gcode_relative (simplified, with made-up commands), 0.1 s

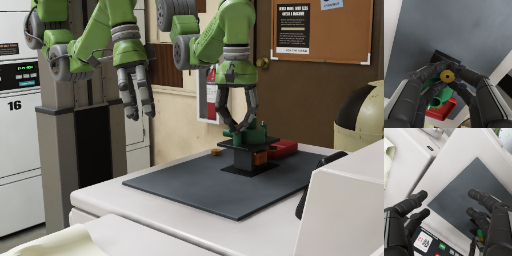R 485 -277 178, 30 -6 -95, -65 72 -25, 68, tips 18 -42 147, 18 42 147, -18 42 146, -18 -42 147. L 572 -64 124, 0 0 -100, -90 -43 0, 0, tips 18 6 148, 18 -9 147, -18 -7 147, -18 8 147. Base. Camera 1282 -985 378, -66 72 -22, 74 68 -2

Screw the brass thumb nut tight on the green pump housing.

T1 G91 G1 X0.0 Y0.0 Z0.0 A0.0 B0.0 C0.0 S68.4
T2 G91 G1 X0.1 Y0.4 Z0.1 A-0.2 B0.1 C-5.2 S0.0
T2 M100 (thumb) 0.1 -4.5 -1.5
T2 M100 (index) 0.0 5.9 -1.9
T2 M100 (middle) 0.0 6.0 -1.9
T2 M100 (ring) 0.0 -6.0 -1.9
